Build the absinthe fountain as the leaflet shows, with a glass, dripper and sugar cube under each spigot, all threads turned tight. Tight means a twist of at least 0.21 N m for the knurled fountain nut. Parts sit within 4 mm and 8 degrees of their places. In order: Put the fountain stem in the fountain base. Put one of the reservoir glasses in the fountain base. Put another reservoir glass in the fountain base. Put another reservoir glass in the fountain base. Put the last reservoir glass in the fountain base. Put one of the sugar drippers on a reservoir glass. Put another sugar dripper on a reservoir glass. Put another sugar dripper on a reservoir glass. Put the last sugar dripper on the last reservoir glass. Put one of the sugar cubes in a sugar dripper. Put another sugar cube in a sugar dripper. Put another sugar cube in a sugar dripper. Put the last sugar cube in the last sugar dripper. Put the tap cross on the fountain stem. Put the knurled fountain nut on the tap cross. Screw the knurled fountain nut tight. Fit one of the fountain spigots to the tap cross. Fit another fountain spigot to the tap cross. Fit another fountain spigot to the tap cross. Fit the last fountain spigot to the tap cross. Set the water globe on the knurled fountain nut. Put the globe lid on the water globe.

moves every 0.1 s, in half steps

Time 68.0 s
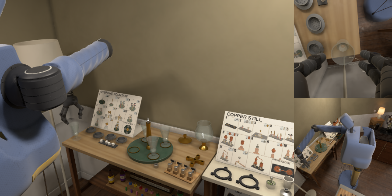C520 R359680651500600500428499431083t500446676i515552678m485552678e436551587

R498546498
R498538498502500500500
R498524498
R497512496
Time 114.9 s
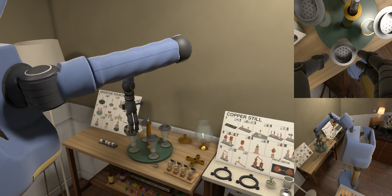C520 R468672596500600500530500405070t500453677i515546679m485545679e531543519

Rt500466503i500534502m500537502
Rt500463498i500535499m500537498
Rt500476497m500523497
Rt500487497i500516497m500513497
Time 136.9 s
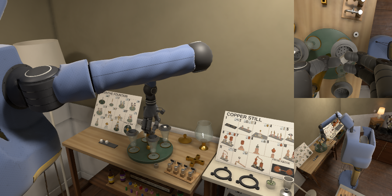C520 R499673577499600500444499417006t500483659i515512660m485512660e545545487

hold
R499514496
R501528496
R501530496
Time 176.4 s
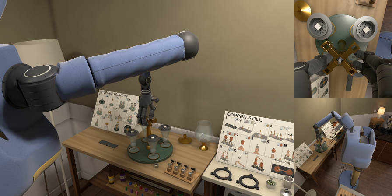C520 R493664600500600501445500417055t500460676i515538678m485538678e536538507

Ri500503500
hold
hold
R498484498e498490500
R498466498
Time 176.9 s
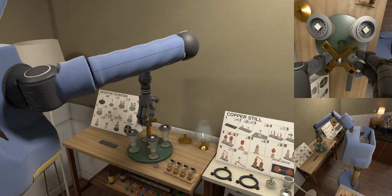C520 R493664599500600501445500417059t500459676i515540678m485540678e536537507

R496452499
R495452497498500500500
R496462499
R498480500
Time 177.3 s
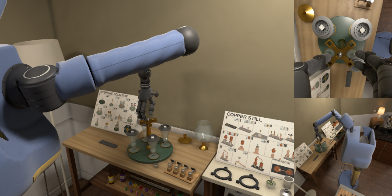C520 R493654599500600500445500417059t500459676i515540678m485540678e536533506

hold
hold
hold
R506488475502518500500t500508500i500491500m500492500
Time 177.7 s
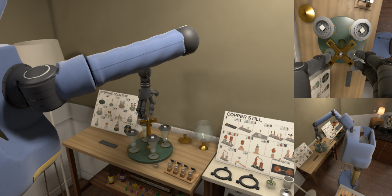C520 R493654600500600500445500417059t500459676i515540678m485540678e536532506

R518484450502536502500t500501500i500499500m500499500
R534496425505546503500t500506499i500495499m500495499
R546518409507548505500t500505500i500495500m500495500e546532383
R549538401507540507500t500505500i500495500m500495500e544540371
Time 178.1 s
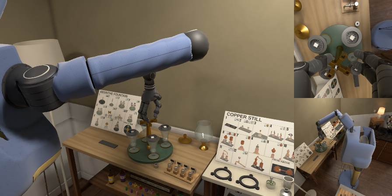C520 R500654586498600504422501438048t500464676i515535678m485535678e543536487

R543552404507530507500t500504500i500496500e536546374
R533562405507520507500t500504500i500495500m500496500
R524570409507510505500t500504499i500497499
R511582419507506505500t500509498i500493499m500493499
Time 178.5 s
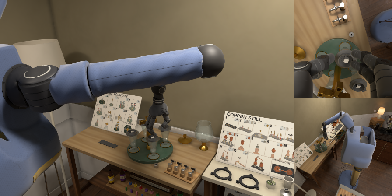C520 R508668566495599510413500451038t500469676i515529678m485530678e549546461

R501596435507502503500t500501500i500499500m500499500e507548434
R491604459t500505499i500496499m500496499e504538475
R483602483502500502500t500497502i500501501m500501501
R479592497i500501501
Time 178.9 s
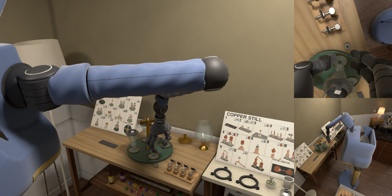C520 R507690556493599513412500452030t500474675i515526677m485526677e550555456

R483574505i500502501
R485554505
R490538502t500499500e499516516
R496520499e501508504
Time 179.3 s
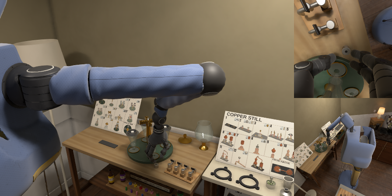C520 R505704557493599513412500452034t500471677i515528678m485528678e550561461

R496504501502500500500e502502498
hold
hold
hold
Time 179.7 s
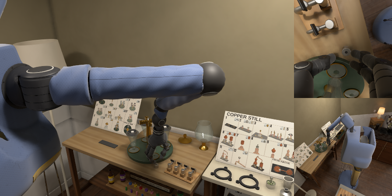C520 R505705557493599514412500452035t500470677i515528678m485528678e550561462

hold
R493518495e501522494
R488538490e499538496
R490540491
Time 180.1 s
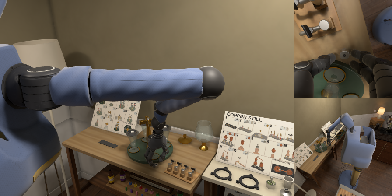C520 R503710556492599513412500452035t500470677i515528678m485528678e550565462

R496530499502500500500
R498514498
R497504496
hold
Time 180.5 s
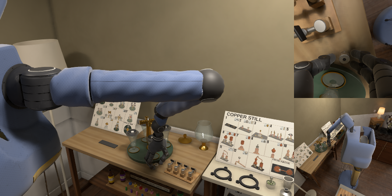C520 R503714556493599514412500452035t500470677i515528678m485528678e549567462

hold
Rt500506500i500495500m500494500
hold
Ri500495500
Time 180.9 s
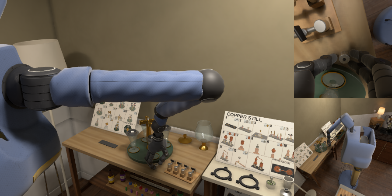C520 R503714556493599514412500452026t500475677i515524678m485523678e549567462

Rt500506500i500495500m500494500
Rt500505500i500495500m500494500
Rt500505500i500495500
Rt500501500i500498500m500499500
Rt500506498i500496499m500495498
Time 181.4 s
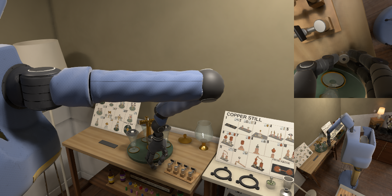C520 R503713556492599514412500452019t500479677i515520679m485520679e549567462

Rt500512495i500492497m500491496
Rt500516493i500489495m500487495
hold
Ri500489496
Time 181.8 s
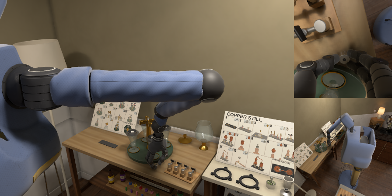C520 R503714556492599514412500452016t500481676i515519677m485519678e549567462

R498482498i500490497m500487496
R499458496
R505428493
R513404490
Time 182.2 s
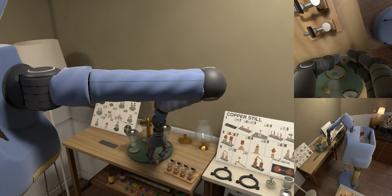C520 R504703555493599514412500452016t500481676i515519678m485519678e550564458

R515388493e504460453
R514380498e504460461
R509378515e499460482
R499386531
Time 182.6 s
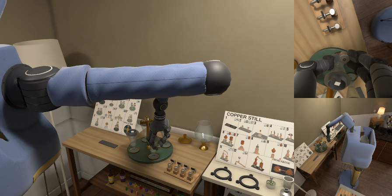C520 R507678556493599515412501452016t500481676i515519678m485519678e550556449

R487394557
R473414580
R465428595e491464595
R466432599e486464600
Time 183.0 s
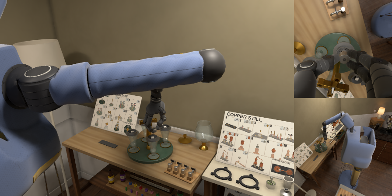C520 R502661574492599514412500452016t500481676i515519678m485519678e549549462

R467432597e483464594
R468436590e478468591
R472448586e477474585
R474466577
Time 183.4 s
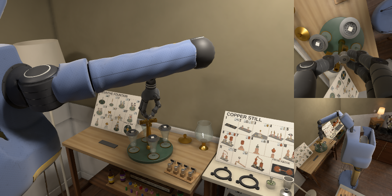C520 R497650593492599513412500452016t500481676i515519678m485519678e545541482

R480486562
R485502543
R491508522
R495504507
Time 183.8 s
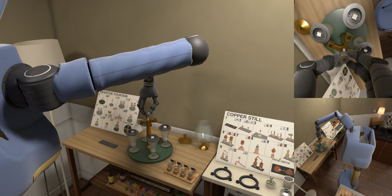C520 R494650601492599513412500452016t500481676i515519678m485519678e542540492

hold
hold
hold
hold
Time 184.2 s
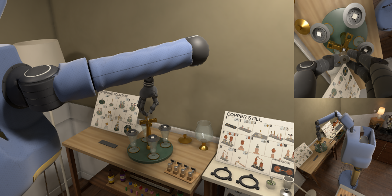C520 R494651601492599514412500452016t500481676i515519678m485519678e542541492

R498510498
R500524498
R500524498
R498516498
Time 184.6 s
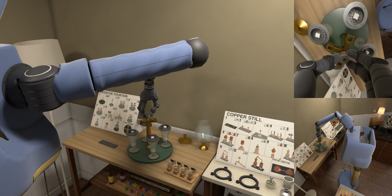C520 R495655601492599514412500452016t500481676i515519678m485519678e543543493

R496512499
R496512499t500513495m500486494
R496506499
hold
hold
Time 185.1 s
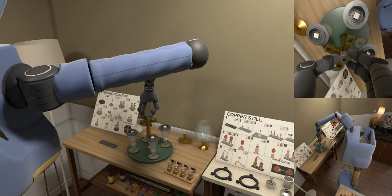C520 R495657601492599514412500452016t500480676i515518678m485519678e543544493

Rt500507498i500495499m500493498
Rt500501500i500500501m500500501
Rt500499500i500502500m500502500
Rt500497500i500503500m500503500
Rt500496499i500504499m500503499
Rt500493500i500507500m500506500
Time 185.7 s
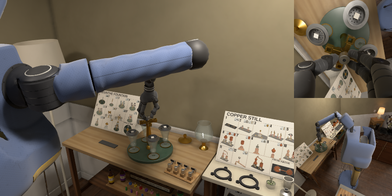C520 R495658601492599514412500452023t500477676i515522678m485522678e543544493

Rm500506500
Rm500504500
hold
hold
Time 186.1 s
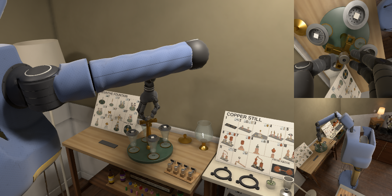C520 R495658601492599514412500452033t500472677i515527678m485527678e543544493

R498496500498480498500e494492513
R496496503495442495500
R495496505493414493500
R494496503492406491500e478474548
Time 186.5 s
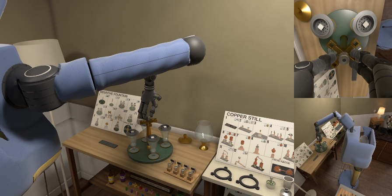C520 R494658602491599506443500418033t500472677i515527678m485527678e540541498

R494494501494404491500
R492494499496400488500
R494496499498398488500e478470538
R492496499500398490500
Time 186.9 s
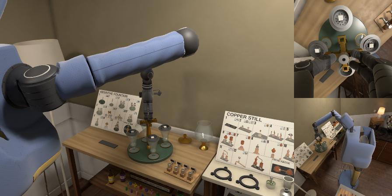C520 R494658602497600500514500401033t500472677i515527678m485527678e536534507

R493496497503398493500e486474516
R495496497501400496500
R495496497502400498500
R493498497500400500500e493484507
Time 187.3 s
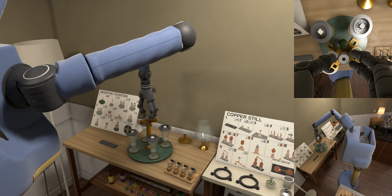C520 R493657602500600500577500436033t500472677i515527678m485527678e533529509

R495498497500402500500
R495496497500402500500
R495496495500402500500e492478503
R497496496500414500500
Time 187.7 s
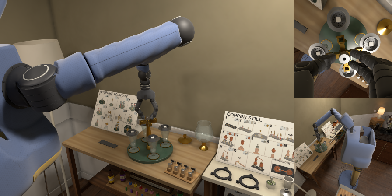C520 R493657601500600500600500504033t500472677i515527678m485527678e532524510

R498496498500450500500
hold
hold
Rt500501500i500499500m500499500
Rt500505500i500495500m500495500
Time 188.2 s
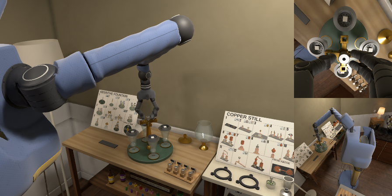C520 R493658601500600500598500518033t500472677i515527678m485527678e531522511

hold
Rt500505500i500495500m500495500
Rt500505500i500495500m500495500
Rt500505500i500495500m500495500
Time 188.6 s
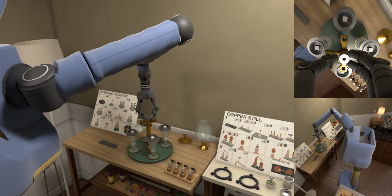C520 R493657601500600500598500517023t500477676i515522678m485522678e531522511

Rt500505500i500495500m500495500
Rt500501500i500499500m500499500
Rt500505498i500496499m500497499
Rt500509496i500493497m500494497
Rt500513495i500491497m500491497
R498496498500520500500t500512495m500492497
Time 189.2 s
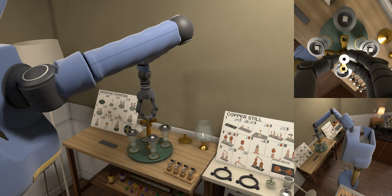C520 R493658601500600500599500516016t500480676i515520678m485518678e531523511

R498496498500548500500i500491497
R498496500500572500500
R498496500500588500500e506522499
R498496500500596500500
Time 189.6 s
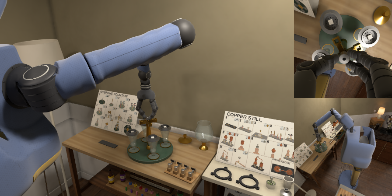C520 R493658602500600500592500461016t500480676i515519678m485518677e532526510

R498496500500598498500
R500496500500598498500e506522499
R500496500500600500500
R500496500500598500500
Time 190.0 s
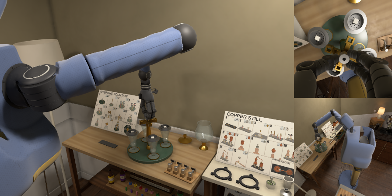C520 R493658602500600500542500409016t500480676i515519678m485518677e534530509

R502496498500598498500
R502496498500598498500e506520497
R502496498500598500500
R501496496500596500500
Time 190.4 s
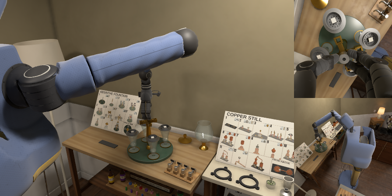C520 R494658602499600500472500404016t500480676i515519678m485518677e535535508

R501496496500598498500e506522497
R501496496500600498500
R501496496500598498500e504516497
R499496494500596500500
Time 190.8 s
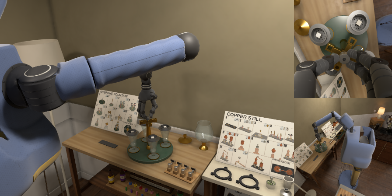C520 R494658602500600500420500440016t500480676i515519678m485518678e536539507

R499496494500598500500
R499496494500600498500e504516497
R499496492500598498500
R497494494500598500500
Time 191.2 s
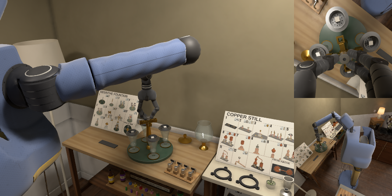C520 R494658602500600500400500508016t500480676i515520678m485518678e537542506

R497496494500598500500e504520497
R497496494500596500500
R495496495500598500500
R495496495500598500500t500511496i500489496e500512500
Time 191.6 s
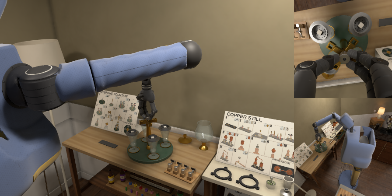C520 R494658601500600501438499579016t500481676i515520678m485519678e538546505

R495496495500596498500
R493494497500598498500
R493496497500598500500
R494496499500598500500e500518502
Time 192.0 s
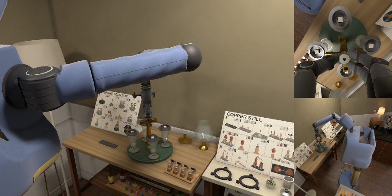C520 R494658600500600500507500600016t500481676i515520678m485518678e539549504

R494494499500596500500e499504504
R494496499500590500500e493468509
R494496499500576500500e490444512
R496494499500542500500e493456505
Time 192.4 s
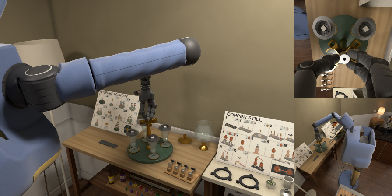C520 R493658601500600500558500581016t500480676i515520678m485518677e537543506

R498494498500514500500
R498496498500502500500
hold
Rt500508497i500493497m500495498
Rt500502499i500498499m500498499e498494502
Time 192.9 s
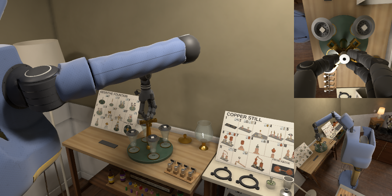C520 R493658601500600500564500577016t500480676i515520678m485518678e537541506

Rt500499500i500501500m500501500
Rt500498500i500502500m500502500
Rt500497500i500503500m500504500
Rt500495500i500504500m500505500
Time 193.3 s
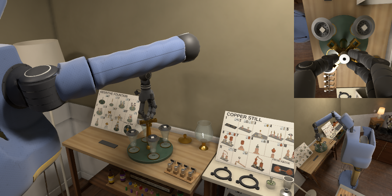C520 R493658601500600500564500577021t500478676i515522678m485520678e537540506

Rt500495500i500505500m500505500
Ri500503500
R496496499500494500500i500501500e498492502
R498496498500470500500e495478505
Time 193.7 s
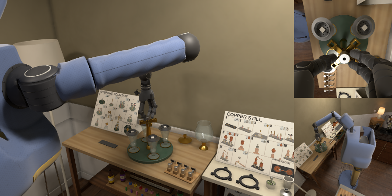C520 R493658601500600500562500578030t500473677i515526678m485525678e537539507

R498496498500442500500
R498496498500420500500e496486503
R500496498500408500500
R500496498500404500500e494480503
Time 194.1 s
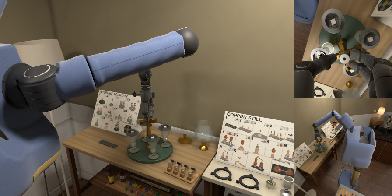C520 R494658601500600500513500599030t500473676i515526678m485525678e536534507

R500498498500402500500
R498496500500404500500
R498496500500408500500
R500496500500412500500
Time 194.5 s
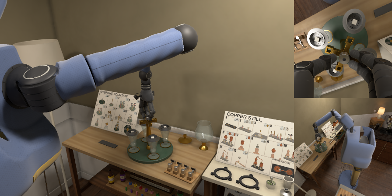C520 R494658601500600500445500584030t500473676i515526678m485525678e534531508

R500496500500408500500
R498498500500404500500
R498498500500402500500e491484510
R496498501500404500500
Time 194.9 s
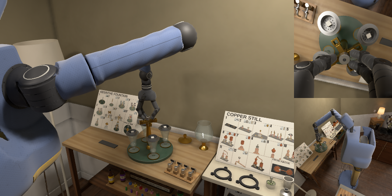C520 R494658601500600500404500529030t500473676i515526678m485525678e533528509

R496494501500402500500e489478510
R496496501500402500500
R498496500500402500500e489480510
R496496501500400500500
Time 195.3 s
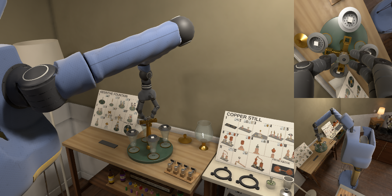C520 R494658602500600500410500457030t500473676i515526678m485525678e531523510

R494496501500402500500e488480512
R494498501500404500500
R494496501500402500500e487478510
R496498499500402500500
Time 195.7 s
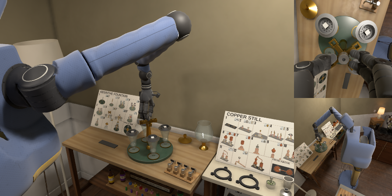C520 R494658602500600500461500408030t500473676i515526678m485525678e528518513

R496496499500402500500e486476510
R493496497500402502500
R493496497500400502500e486476510
R493496497502398500500
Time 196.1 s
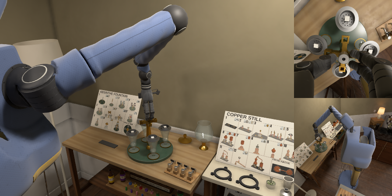C520 R493658602500600500533500406030t500473676i515526678m485525678e525512515

R493496497502398500500e482474513
R495496497500398500500
R495496497500400500500
R497498496500402500500
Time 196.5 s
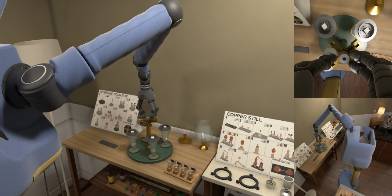C520 R493658602500600500589500455030t500473676i515526678m485525678e521505517

R497496496500406500500e498500502
R495496497500412500500e524536488
R497498496500434500500e536554482
R501498496500466500500
